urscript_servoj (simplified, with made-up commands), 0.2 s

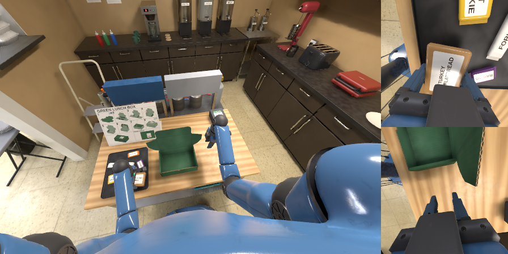R joints 5 12 101 11 -113 -90, 498 -212 164, 1 17 -99, 100 -1 0, 38. L joints 13 -5 99 0 -94 70, 396 288 40, 0 0 -100, 99 -13 0, 85. Torso joints 798. Base. Camera 104 -14 896, 60 -12 -79, -19 -98 0
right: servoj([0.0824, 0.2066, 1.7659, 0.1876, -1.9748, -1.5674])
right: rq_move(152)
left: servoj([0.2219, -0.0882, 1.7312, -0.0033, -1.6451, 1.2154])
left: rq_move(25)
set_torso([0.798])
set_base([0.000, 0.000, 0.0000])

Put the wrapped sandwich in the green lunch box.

left: servoj([0.2220, -0.0868, 1.7784, -0.0035, -1.6954, 1.2151])
left: rq_move(41)
set_base([0.000, 0.000, 0.0002])
